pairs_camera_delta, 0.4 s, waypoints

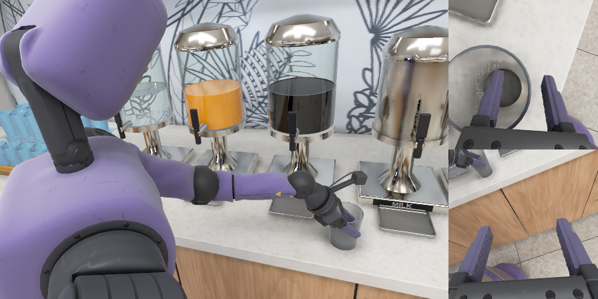R 227 244 229, 49 -3 87, 84 28 -46, 68. L 305 181 722, 76 58 30, -9 54 -84, 40. Camera 601, -10 -89 -45

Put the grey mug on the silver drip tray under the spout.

R: position x=+0 y=+0 z=+0 rotation rx=+0.0 ry=+0.0 rz=-0.1 | L: position x=+1 y=-1 z=+0 grip=-40
